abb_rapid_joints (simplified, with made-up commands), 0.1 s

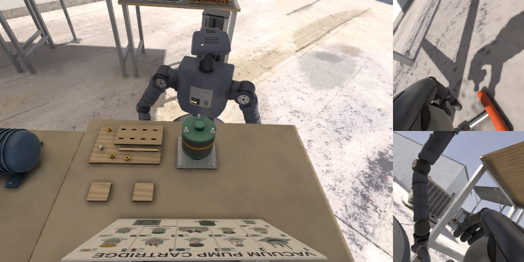R joints -6 32 -34 96 121 -55 -108, 300 -22 345, 3 76 -65, 2 65 76, 38, tips 15 20 125, 21 73 125, 4 73 125, -12 74 122, -27 76 109. L joints -3 28 -41 65 -26 -27 67, 356 300 58, -5 15 -99, -100 0 5, 14, tips 15 -27 124, 15 -67 126, 6 -43 74, -10 -40 66, -22 -39 60. Torso joints 283. Base. Camera 1024 144 1490, -65 -11 -75, -23 97 6
T_ROB_R: MoveAbsJ [-5.6,32.1,-33.9,95.9,121.5,-55.4,-108.3], v10, fine, tool0;
T_ROB_R: g_MoveTo 37.9;
T_ROB_R: Set_thumb [14.7,20.2,124.5];
T_ROB_R: Set_index [21.1,72.9,125.3];
T_ROB_R: Set_middle [3.8,73.3,125.4];
T_ROB_R: Set_ring [-12.4,73.9,121.5];
T_ROB_R: Set_little [-27.2,75.7,109.0];
T_ROB_L: MoveAbsJ [-3.2,28.3,-41.1,64.5,-26.4,-26.6,67.4], v10, fine, tool0;
T_ROB_L: g_MoveTo 13.7;
T_ROB_L: Set_thumb [15.2,-26.7,123.9];
T_ROB_L: Set_index [14.9,-67.3,125.6];
T_ROB_L: Set_middle [6.5,-43.4,74.1];
T_ROB_L: Set_ring [-9.8,-40.1,65.9];
T_ROB_L: Set_little [-21.6,-39.2,59.5];
Set_torso [283.1];
Set_base [0.0,0.0,0.0];

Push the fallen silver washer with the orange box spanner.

T_ROB_R: MoveAbsJ [-5.6,32.1,-33.9,95.8,121.5,-55.5,-108.3], v10, fine, tool0;
T_ROB_R: g_MoveTo 37.7;
T_ROB_R: Set_thumb [14.7,20.8,124.7];
T_ROB_R: Set_index [21.4,72.7,125.8];
T_ROB_R: Set_middle [3.9,72.5,125.4];
T_ROB_R: Set_ring [-12.3,73.3,122.2];
T_ROB_R: Set_little [-27.4,74.9,109.2];
T_ROB_L: MoveAbsJ [-3.3,28.3,-40.9,64.3,-26.8,-26.5,67.6], v10, fine, tool0;
T_ROB_L: g_MoveTo 13.8;
T_ROB_L: Set_thumb [15.1,-26.6,123.9];
T_ROB_L: Set_index [15.5,-67.6,124.9];
T_ROB_L: Set_middle [6.4,-43.3,74.1];
T_ROB_L: Set_little [-21.4,-39.2,59.6];
